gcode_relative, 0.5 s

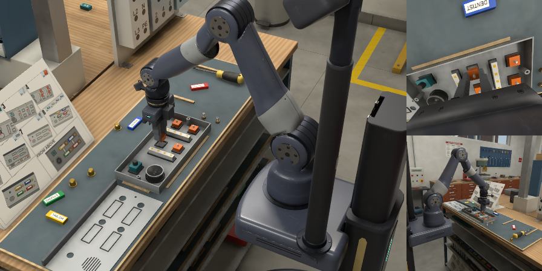R 503 -27 56, 0 0 -100, 1 -100 0, 23. Base. Camera -330 1218 1293, 37 -67 -64, -88 -47 -2

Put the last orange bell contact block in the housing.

G91 G1 X-1.9 Y2.2 Z-5.6 A-0.1 B0.1 C0.0 S0.0
